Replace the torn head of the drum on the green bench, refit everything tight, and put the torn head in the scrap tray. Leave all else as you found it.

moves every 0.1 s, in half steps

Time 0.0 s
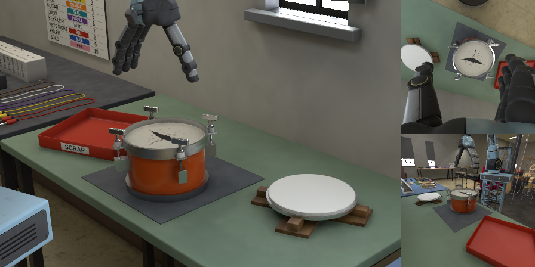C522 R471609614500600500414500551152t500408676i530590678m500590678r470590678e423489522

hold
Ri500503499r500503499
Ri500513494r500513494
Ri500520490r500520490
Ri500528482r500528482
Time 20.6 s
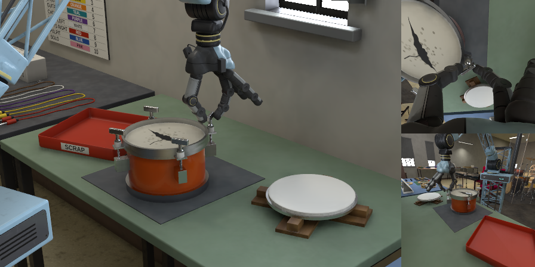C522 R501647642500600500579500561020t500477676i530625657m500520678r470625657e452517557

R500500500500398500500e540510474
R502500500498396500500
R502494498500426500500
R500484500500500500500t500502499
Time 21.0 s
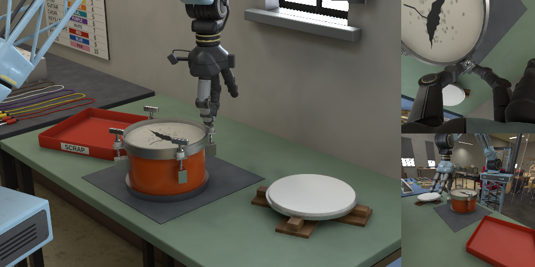C522 R501647642500600500525500597019t500477676i530625657m500520678r470625657e459518552

R500472500500568500500m500501500
R500466502500598500500t500502499
R500468500500604500500t500501500
R500480498500604502500t500499500
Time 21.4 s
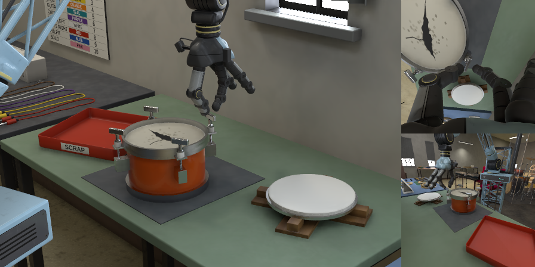C522 R501641642500600500573500569018t500478675i530625657m500520678r470625657e451515554

R498492500500602502500t500499501
R500500500500602500500e473496517
R500500500500602498500
R500498498500602500500
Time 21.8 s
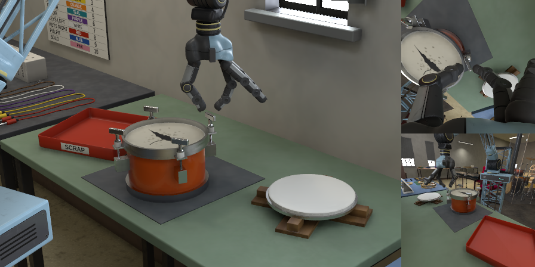C522 R501640642500600500600500504020t500477676i530625657m500520678r470625657e445514558

R498500500500602500500
R500500500500602500500
R500500500500602500500
R500500500500600500500
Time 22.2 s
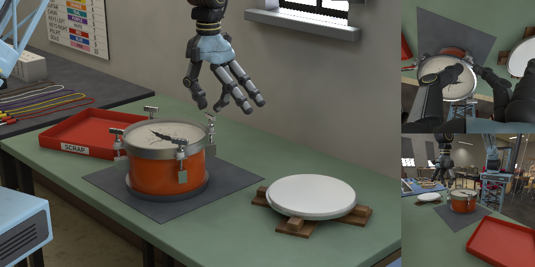C522 R501640642500600500578500438020t500477676i530625657m500520678r470625657e439513563

R500500500500600500500
R498500500500602498500
R500500500500602498500e471504522
R500500500500602500500
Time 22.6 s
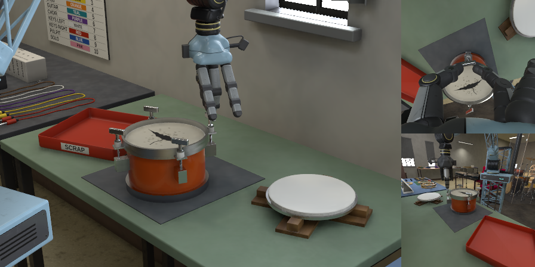C522 R501640642500600500527500404020t500477676i530625657m500520678r470625657e432514567

R502512500500602500500
R498526500500602500500
R498534500500560500500
R500532500500484500500
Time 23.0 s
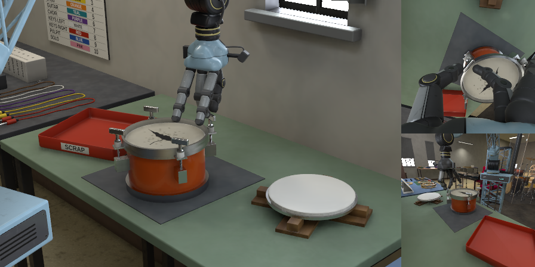C522 R500644642500600500457500410020t500477676i530625657m500520678r470625657e428517573

R504522497500422500500
R502510500500398500500
R500502500500396500500
R500500500500396500500
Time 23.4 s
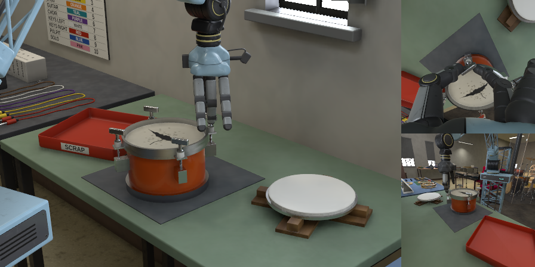C522 R501647642500600500516500401021t500477676i530625657m500521678r470625657e434517570

R500500500500396500500e537494471
R500500500500396500500
R500500500500396500500t500500499
R500500500500396500500m500498500
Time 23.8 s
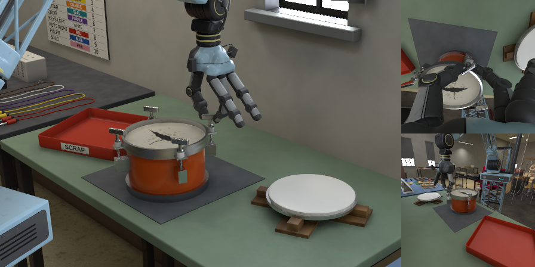C522 R501647642500600500572500430021t500477676i530625657m500521678r470625657e441516565

R500500500500398500500
R500500500500398500500
R500500500500396500500m500498499
R500500500500396502500e542504472
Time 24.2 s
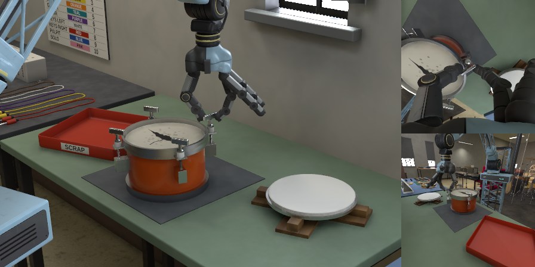C522 R501647642501600500600499504021t500476676i530625657m500521678r470625657e447516560

R500500500500396502500t500502500
R502500500500398500500
R500498500500398500500
R500498500500398500500
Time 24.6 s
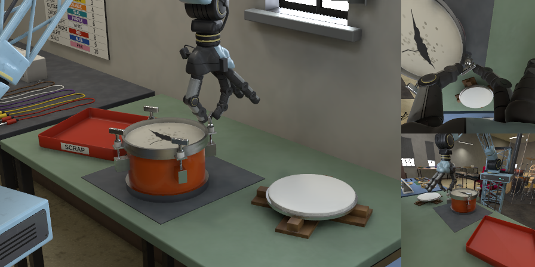C522 R501647642500600500573500569021t500476676i530625657m500520678r470625657e454517555

R502500500500396500500e540512472
R500498498500404500500
R502488498500468500500t500503499
R500476500500544500500m500499500
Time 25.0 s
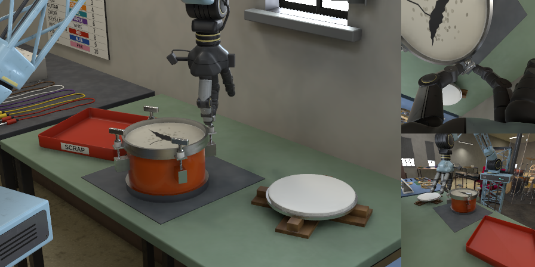C522 R501646642500600500525500597020t500477676i530625657m500520678r470625657e460518551

R498468502500592500500
R498468502500604500500m500501501
R502476500500604500500t500499500m500501500
R500486498500602500500
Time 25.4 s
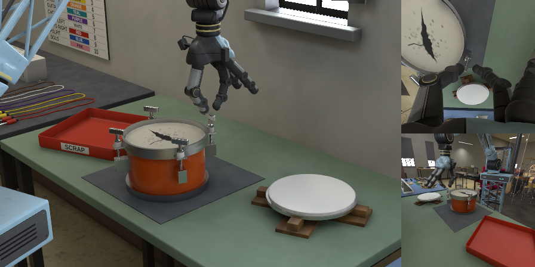C522 R501641642500600500574500567018t500479675i530625657m500520678r470625657e451514554

R498496500500586500500e476494515
R500500500500550500500
R502500500500518500500
hold
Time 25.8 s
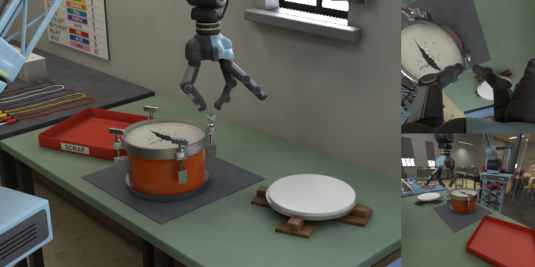C522 R501640642500600500597500524019t500478675i530625657m500520678r470625657e448514556

hold
R498500500500538500500
R500500498500578500500
R498500500500602500500
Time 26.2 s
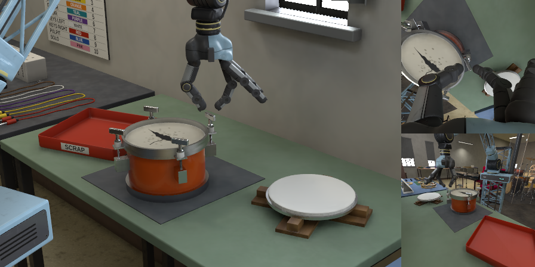C522 R501640642500600500600500499019t500478675i530625657m500520678r470625657e446513558

R500500500500602500500
R500500500500602500500
R500500500500602500500
R500500500500602500500
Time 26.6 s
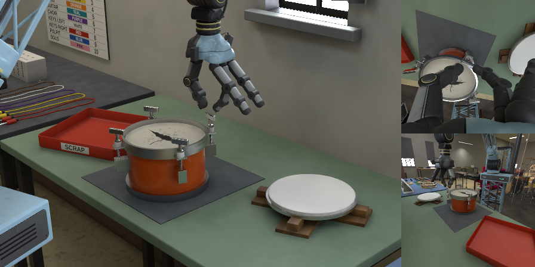C522 R501640642500600500581500441019t500478675i530625657m500520678r470625657e439513563

R500500500500602500500e473502519
R500500500500602500500
R500500500500602500500
R500502500500602498500
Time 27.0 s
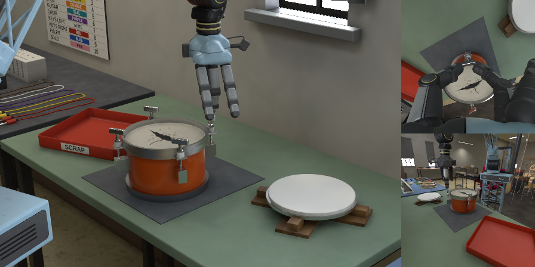C522 R501640642500600500522500402019t500478675i530625657m500520678r470625657e434514567

R500514500500600498500
R500528500500596500500
R500534500500538500500
R502532500500464500500
